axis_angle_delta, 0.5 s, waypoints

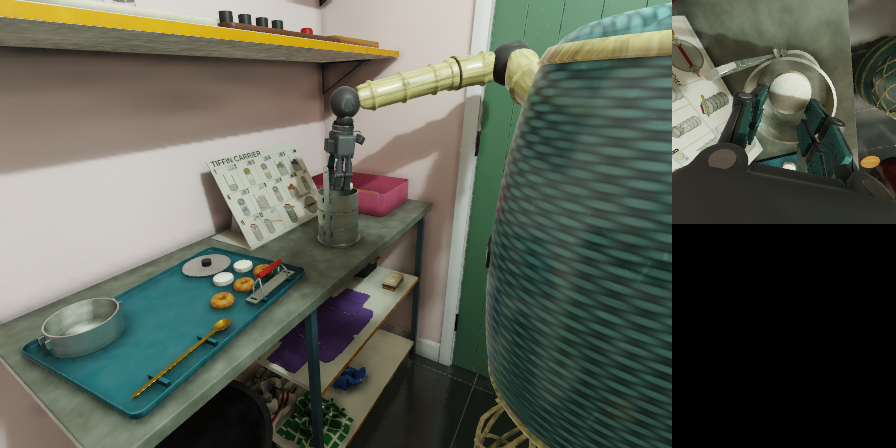R 657 -445 191, 13 -2 -99, -73 68 -10, 49. Base. Camera 192 504 471, 42 -83 -37, -90 -44 -3

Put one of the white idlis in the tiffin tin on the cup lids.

position: -0.2 -0.4 -4.2; gripper: 4.8
base: 0.0 0.0 0.0
